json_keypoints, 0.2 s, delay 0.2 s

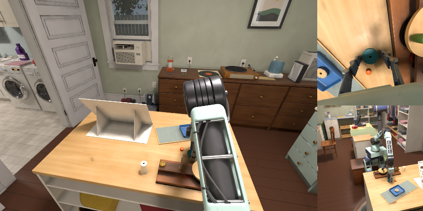R 580 -89 23, 0 0 -100, -98 21 0, 74. Base. Camera 10 131 685, 85 -4 -52, -4 -100 0
{"arm": {"points": [580.0, -89.2, 142.6, 625.9, -99.1, 22.6, 533.9, -79.5, 22.6]}, "base": [0.0, 0.0, 0.000]}

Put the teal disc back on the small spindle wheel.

{"arm": {"points": [579.9, -88.3, 142.7, 612.0, -95.6, 22.7, 547.7, -81.3, 22.7]}}
